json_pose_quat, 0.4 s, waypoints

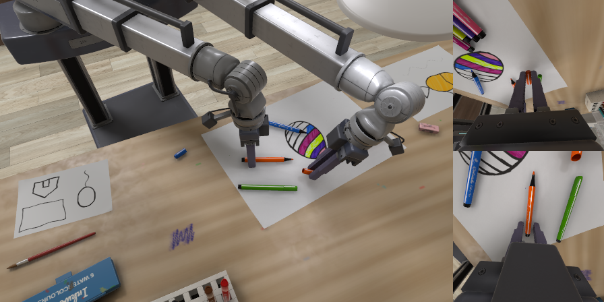R 698 131 15, 4 7 -100, 86 -50 0, 21. L 813 223 36, -23 -35 -91, 84 -54 0, 12. Camera 1062 -119 641, -53 27 -80, 49 87 -3
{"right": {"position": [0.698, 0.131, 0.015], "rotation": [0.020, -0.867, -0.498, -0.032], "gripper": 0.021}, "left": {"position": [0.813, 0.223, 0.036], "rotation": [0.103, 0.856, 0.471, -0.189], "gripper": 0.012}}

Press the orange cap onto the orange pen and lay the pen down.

{"right": {"position": [0.698, 0.131, 0.014], "rotation": [0.020, -0.867, -0.498, -0.031], "gripper": 0.000}, "left": {"gripper": 0.000}}
